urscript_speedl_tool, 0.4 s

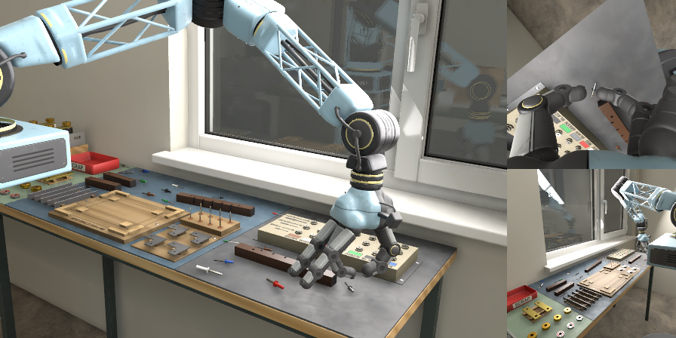R 214 471 919, -1 100 -8, -94 -4 -33, 15, tips 0 -20 158, 30 125 157, 0 18 160, -30 122 159. Camera 509, 1 27 96, 100 -2 0

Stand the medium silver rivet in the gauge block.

speedl(in_tool([-0.010, 0.021, 0.031, 0.01, 0.00, -0.13]), a=5)
rq_move(231)
set_thumb([0.000, 0.000, 0.000])
set_index([0.000, 0.000, 0.000])
set_middle([0.000, 0.000, 0.000])
set_ring([0.000, 0.000, 0.000])
